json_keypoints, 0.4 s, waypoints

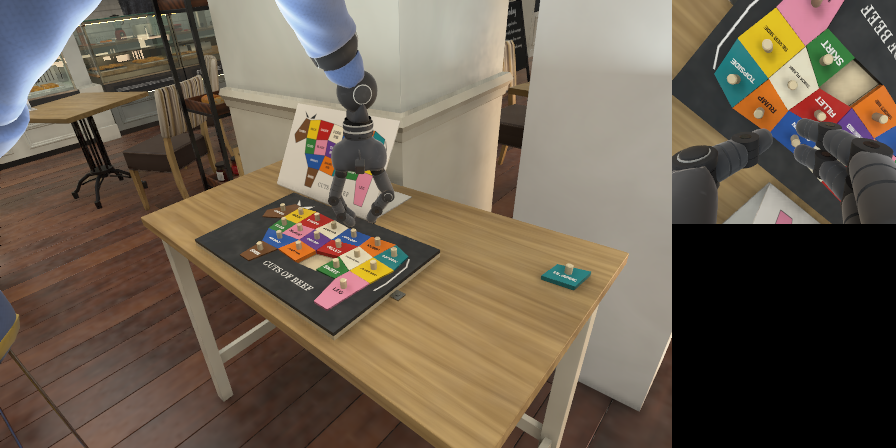R 338 -824 91, 0 4 -100, 16 99 4, 24, tips 0 -24 176, 15 22 179, -15 22 178. Base. Camera -459 -751 529, 87 -2 -49, -8 -99 -10
{"arm": {"points": [338.6, -829.6, 210.7, 334.7, -845.9, 89.9, 341.5, -802.9, 91.8], "thumb": [0.0, -23.9, 176.3], "index": [15.2, 22.1, 178.6], "middle": [-15.2, 22.3, 178.0]}, "base": [0.0, 0.0, 0.000]}

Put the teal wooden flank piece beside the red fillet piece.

{"arm": {"points": [285.6, -937.6, 211.8, 279.7, -955.8, 91.4, 290.3, -913.4, 92.4], "thumb": [0.0, -24.2, 176.4], "index": [15.2, 22.2, 178.6]}, "base": [-0.1, 0.0, 0.000]}
